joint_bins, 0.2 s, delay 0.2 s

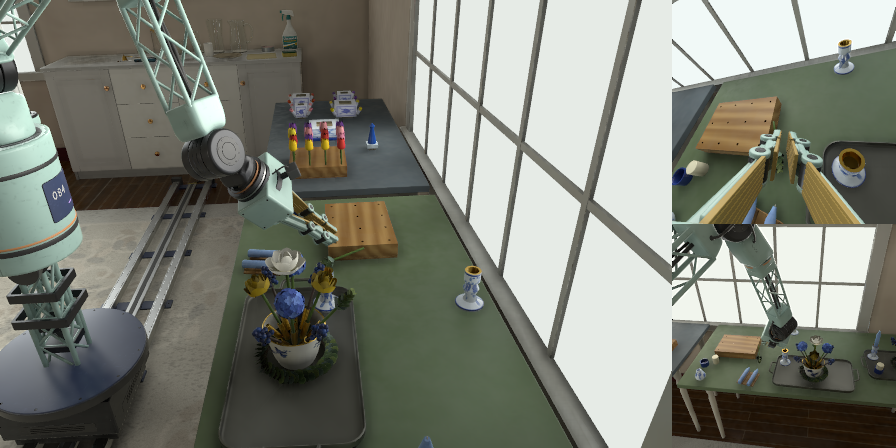R joints 34 55 104 91 39 -112, 867 -313 129, 59 36 -72, 4 -91 -42, 12. Torso joints 158. Base. Camera 849 -1296 689, 4 88 -48, 100 -6 -3

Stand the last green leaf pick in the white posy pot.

129 139 126 138 147 97 18 128 128 128 128
